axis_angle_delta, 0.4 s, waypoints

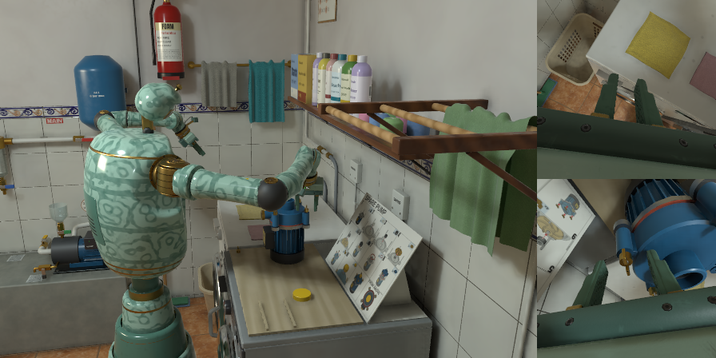R 524 -273 230, 20 28 -94, -81 59 0, 52. L 432 457 296, 61 -4 -79, -6 -100 1, 22. Base. Camera -395 -1540 797, 49 82 -28, 86 -52 0

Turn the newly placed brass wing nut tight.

right position: 0.0 0.1 0.4; rotation: -0.80 0.59 0.04 13.0
left position: 0.0 0.0 0.0
base: 0.0 0.0 0.0
